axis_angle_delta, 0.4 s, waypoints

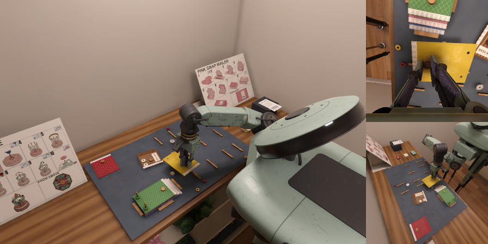R 534 31 916, 0 4 -100, 99 15 1, 16. Base. Camera -26 522 1685, 62 -51 -60, -64 -77 1

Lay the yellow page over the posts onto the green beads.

position: -0.2 3.2 0.5; rotation: -0.03 -0.04 1.00 25.7; gripper: 0.6
base: 0.0 0.0 0.0
